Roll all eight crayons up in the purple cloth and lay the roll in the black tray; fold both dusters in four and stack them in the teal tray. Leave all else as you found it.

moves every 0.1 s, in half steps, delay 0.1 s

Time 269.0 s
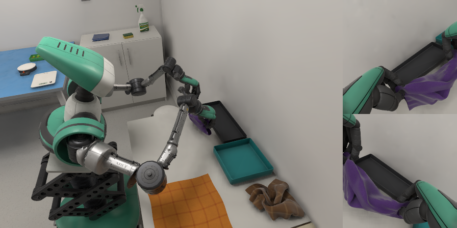C539 R530674447497599515594498534000t507550620i521551625m504561628r487549622l472551609e474654358 L519667489504599487401502485000t518451620i524439626m505446624r488447621l472446609e440673534

R457504492t511522489i498485493m502484493 L458506494
R455502491t511523487i497485492m501484492 L457502492
R455502491 L455502491e486506515
R455502491 L455500491e484498525
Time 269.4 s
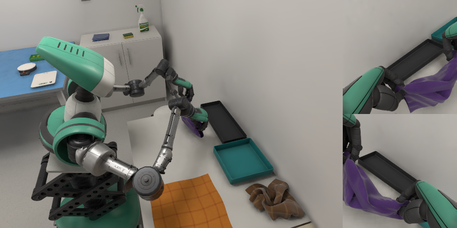C539 R522676446497599515594498534000t508550620i522550625m504561628r487549622l472551609e472655353 L511668488504599487401502485000t518451620i524439626m505446624r488447621l472446609e437676536

R455502491 L455500491e483490529
R455500491t511522488 L455500491e482484531
R455500491 L455500491e480482532
R455502491t510516493i498491496m502485494 L455500491e481480530
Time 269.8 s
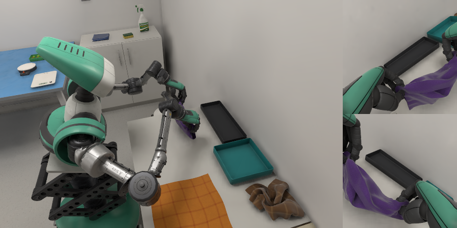C539 R511676444497599515594497534000t507551619i522548623m502561628r487549622l472550609e469655349 L500669486504599487401502485000t518451620i524439626m505446624r488447621l472446609e433674542

R455502491t510512495i498493497m502487494 L455500491e481478530
R459504492t509505499i498497499m502489495 L459502492e483478529
R465506494 L465506494e484480525
R475508494 L474510496e486492517
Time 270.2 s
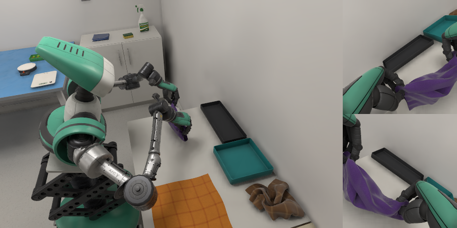C539 R501677442497599515594497534000t508551620i522549624m503562628r487549622l472550609e467655346 L490669484504599487401502485000t518451620i524439626m505446624r488447621l472446609e429670549

R481512495 L482510498e488502509
R486516497 L486514497e490506506
R492516498 L490516498
R494518499 L494518499
